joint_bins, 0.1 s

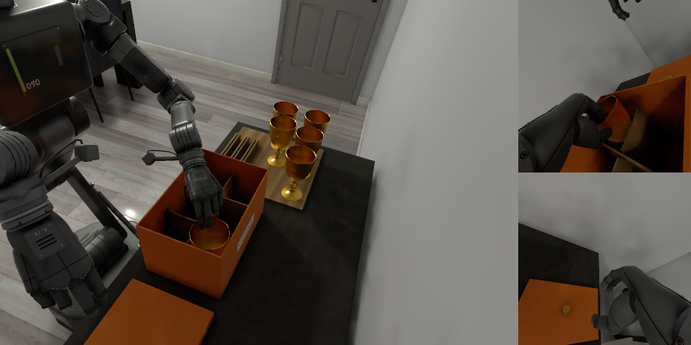R joints 96 56 -85 87 -116 76 -129, 579 -371 334, 0 0 -100, 94 -33 0, 52, tips 15 14 124, 24 80 125, 6 80 125, -10 40 66, -22 39 60. L joints 48 14 -55 83 28 -40 18, 591 -65 171, 36 -27 -89, -68 58 -45, 0, tips 16 -40 124, 23 -53 125, 7 -52 126, -10 -40 63, -21 -38 55. Torso joints 377. Base. Camera 887 -503 826, -27 69 -67, 90 43 9

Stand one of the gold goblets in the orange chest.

128 128 128 128 128 128 128 137 128 128 128 128 128 128 128 128 128 128 128 128 128 128 128 128 128 128 128 128 128 128 1 128 128 128 128 128 128 128 128 128 128 128 128 128 128 128 128 128 128 128
